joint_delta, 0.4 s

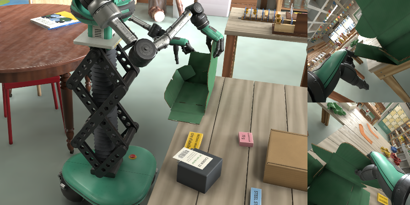R joints 46 16 -53 103 14 -96 55, 495 -5 1012, 0 -2 -100, 100 -3 0, 0, tips 16 43 123, 20 54 125, 5 55 125, -12 54 121, -28 53 109. L joints -36 39 -14 131 -38 -40 68, 350 219 883, 45 3 -89, -89 -3 -45, 70, tips 15 11 123, 15 -105 124, 6 -43 74, -10 -40 66, -21 -39 60. Torso joints 358. Base. Camera 608 -1784 1710, -18 86 -48, 97 23 3

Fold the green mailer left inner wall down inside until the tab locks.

R495501500497500504505500t505536478i500479489m500488494r500495498l502496499 L526359392492307456506499t500500500i500501500m500500500r500500500l500500500 B500500500
